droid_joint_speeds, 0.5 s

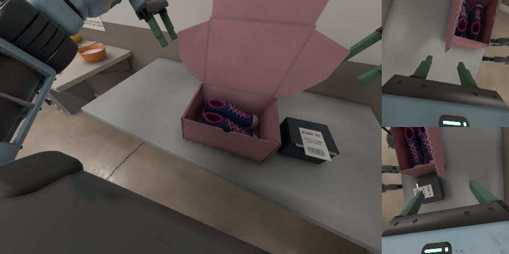R joints 130 26 -59 42 -83 111 -65, 651 -249 238, -2 47 -88, 100 0 -2, 110. L joints 136 30 -74 42 -70 106 -68, 648 265 246, -1 -48 -88, -100 0 1, 62. Torso joints 332. Base. Camera 210 26 387, 59 22 -77, 34 -94 0

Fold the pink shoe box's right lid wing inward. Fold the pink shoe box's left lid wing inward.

[-0.04, -0.06, 0.01, 0.18, 0.01, -0.09, 0.17, 0.56, -0.05, -0.05, 0.02, 0.17, 0.00, -0.12, 0.16, 0.73, 0.000, 0.000, 0.000, 0.000]
